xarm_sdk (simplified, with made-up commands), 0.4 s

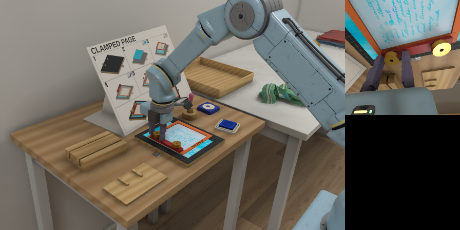R 636 0 841, 0 0 -100, -100 6 0, 36. Camera 44 682 1383, 56 -69 -46, -76 -65 5
arm.set_servo_cartesian([636.0, -0.1, 840.7, -179.9, 0.0, -93.7])
arm.set_gripper_position(421)

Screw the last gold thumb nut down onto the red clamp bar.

arm.set_servo_cartesian([642.3, -8.1, 841.0, -179.9, -0.1, -63.8])
